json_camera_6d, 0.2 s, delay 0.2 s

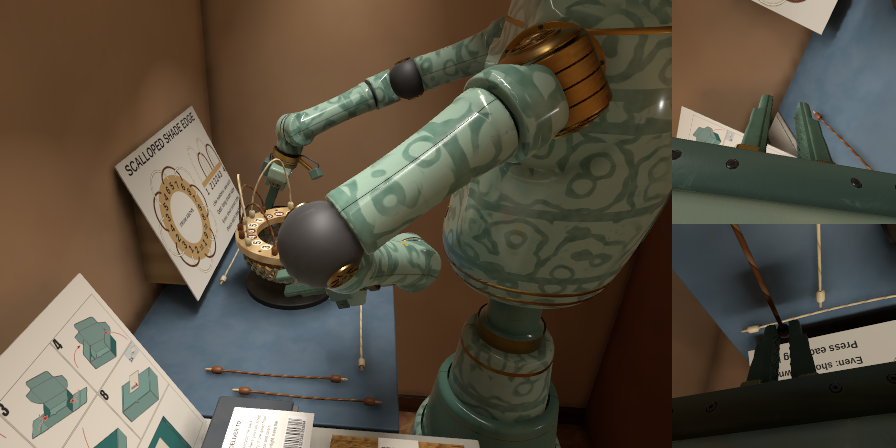R -169 -48 1316, -36 83 43, -8 43 -90, 12. L -79 98 875, -94 19 29, 33 76 56, 24. Base. Camera 651, 3 -89 -46
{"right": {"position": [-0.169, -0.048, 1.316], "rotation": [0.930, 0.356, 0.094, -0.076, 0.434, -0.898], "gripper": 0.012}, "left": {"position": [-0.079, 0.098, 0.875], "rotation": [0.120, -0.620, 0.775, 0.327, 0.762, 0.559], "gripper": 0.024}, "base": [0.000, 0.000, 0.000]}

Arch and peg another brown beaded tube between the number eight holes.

{"right": {"position": [-0.155, -0.095, 1.267], "rotation": [0.941, 0.327, -0.091, -0.230, 0.419, -0.878], "gripper": 0.000}, "left": {"position": [-0.079, 0.098, 0.875], "rotation": [0.121, -0.620, 0.775, 0.327, 0.762, 0.559], "gripper": 0.024}, "base": [0.000, 0.000, 0.000]}
